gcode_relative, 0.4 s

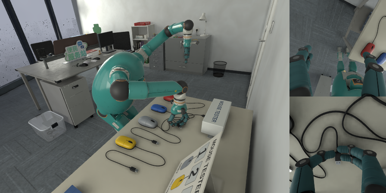R 461 -353 7, -4 -3 -100, 79 61 -5, 7, tips 0 -14 129, 12 7 130, -12 13 130. L 479 165 237, 0 0 -100, 0 -100 0, 126, tips 0 75 145, 12 -74 147, -12 -74 147. Base. Camera 506 -1055 589, -26 83 -48, 96 26 -8

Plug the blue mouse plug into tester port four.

T1 G91 G1 X8.8 Y5.0 Z41.0 A0.7 B-0.2 C8.3 S0.0
